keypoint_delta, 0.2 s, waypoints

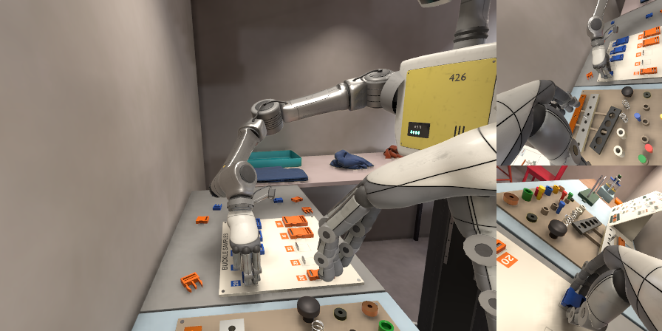R -10 391 531, -2 100 0, 8 0 -100, 24, tips 15 28 134, 26 68 135, 7 68 136, -12 47 60. L 134 159 194, 0 100 0, 74 0 -67, 104, tips 9 10 133, 25 -112 135, 6 -113 135, -11 -113 131. Base. Camera 1224, -1 23 97, 100 4 0

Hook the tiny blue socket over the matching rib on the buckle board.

R500509500501499485498499514t499512497i499495498m499493497r500499500 L500500500 B500500500
